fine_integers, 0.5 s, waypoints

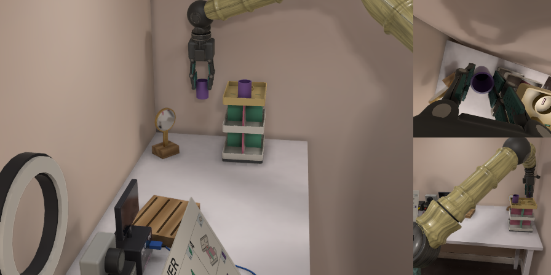R 916 -551 218, 2 -10 -99, -97 -23 0, 40. Base. Camera 280 1058 765, 33 -86 -40, -93 -36 0
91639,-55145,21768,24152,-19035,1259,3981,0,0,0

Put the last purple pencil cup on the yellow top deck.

86607,-55791,30901,26012,-16598,1385,3783,0,1,-3
